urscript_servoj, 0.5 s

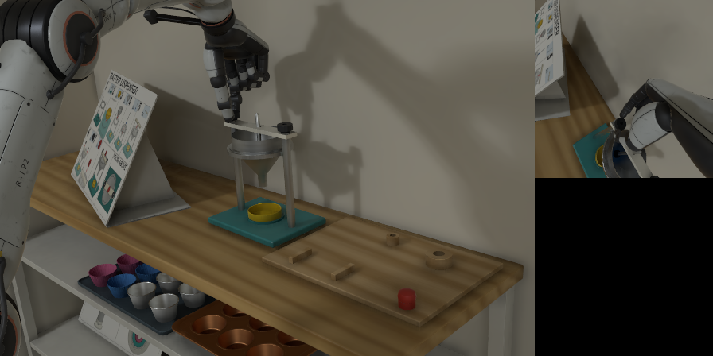R joints -46 35 56 -13 62 -23, 578 581 235, 1 0 -100, 63 78 0, 16, tips 19 40 177, 23 91 178, 10 63 100, -14 58 89, -31 58 80. Torso joints 490. Camera 171 -675 539, 33 88 -33, 92 -38 -8
servoj([-0.8007, 0.6039, 0.9699, -0.2296, 1.0778, -0.4005])
rq_move(224)
set_thumb([0.019, 0.040, 0.177])
set_index([0.023, 0.091, 0.178])
set_middle([0.010, 0.063, 0.100])
set_ring([-0.014, 0.058, 0.089])
set_little([-0.031, 0.058, 0.080])
set_torso([0.490])

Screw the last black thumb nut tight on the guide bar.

rq_move(255)
set_thumb([0.008, 0.058, 0.177])
set_index([0.036, 0.073, 0.176])
set_middle([0.010, 0.063, 0.099])
set_ring([-0.014, 0.058, 0.088])
set_little([-0.030, 0.058, 0.079])
